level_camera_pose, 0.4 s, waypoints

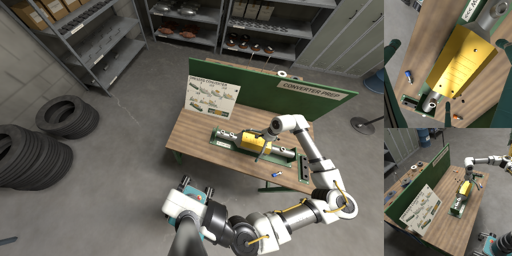R 445 848 305, 0 100 -2, 31 2 95, 175, tips 0 -124 183, 108 63 182, -108 62 182. Base. Camera 991, -1 89 46, 100 1 0
R611712326500600498531502595175t500500500i500500500m500500500 B500500500

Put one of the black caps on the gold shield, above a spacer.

R611706326500600498531502595175m500501500
